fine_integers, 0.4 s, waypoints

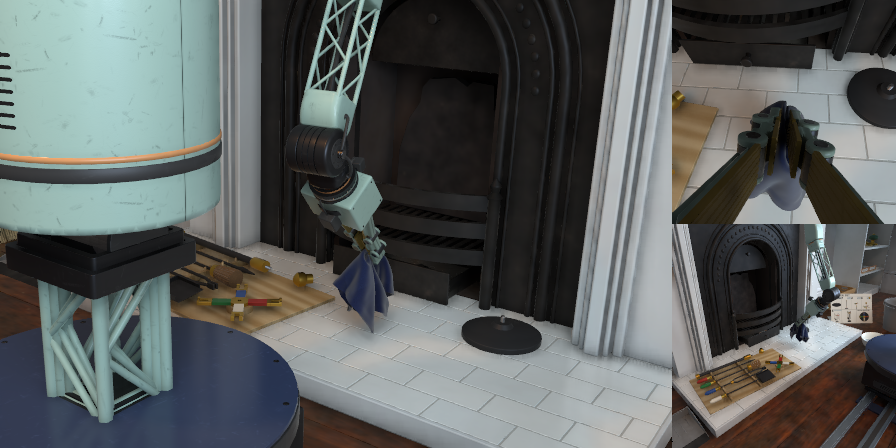R 735 64 242, 67 5 -74, -4 -99 -11, 9. Base. Camera -618 -772 794, 79 54 -30, 57 -82 3
73495,6415,24180,-28509,1090,-10955,887,0,0,0

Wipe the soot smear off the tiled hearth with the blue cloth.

73490,6410,24199,-28529,1151,-10952,581,5,-5,-4
